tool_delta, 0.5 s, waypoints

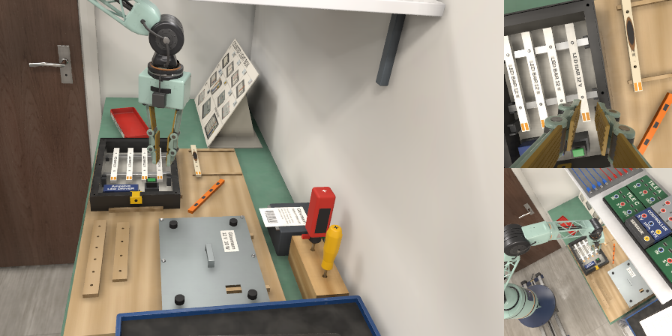R -188 642 1157, -2 100 0, 99 2 -12, 26. Base. Camera 739, 5 49 87, 100 -10 0

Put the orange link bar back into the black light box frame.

R453641516497501534500 B500500500
